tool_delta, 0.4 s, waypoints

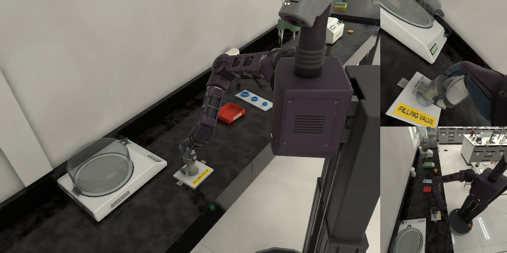R -94 874 939, 0 100 -1, -67 1 75, 46, tips 13 11 105, 18 69 105, 3 70 105, -11 65 102, -23 67 92. Base. Camera 970, -6 60 79, 99 10 0

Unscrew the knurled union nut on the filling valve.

R499500500500499401485t500518497i500486498m501492499r500496500l500496500 B500500500
